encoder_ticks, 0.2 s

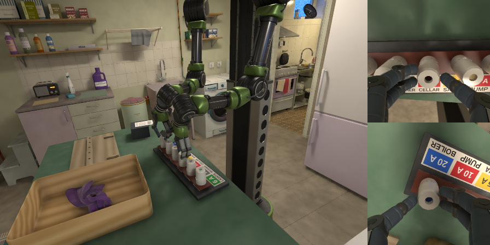R joints -27 3 93 -40 -100 -88, 462 -99 100, -1 1 -100, -33 94 1, 34, tips 0 -27 145, 12 24 146, -12 24 146. L joints -7 8 87 40 -99 87, 492 102 98, -1 1 -100, -25 -97 -1, 34, tips 0 26 145, 12 -25 146, -12 -25 146. Torso joints 817. Base. Camera 902 685 529, -55 -74 -38, -78 62 -7
1735,2085,3102,1597,912,1049,34,0,-27,145,12,24,146,-12,24,146,1969,2134,3040,2500,924,3041,34,0,26,145,12,-25,146,-12,-25,146,817,0,0,2048

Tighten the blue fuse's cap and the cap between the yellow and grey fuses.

1746,2014,3182,1646,1159,729,35,0,-26,145,12,25,146,-12,25,146,1958,2060,3129,2448,1169,3372,35,0,26,145,12,-25,146,-12,-25,146,817,0,0,2048
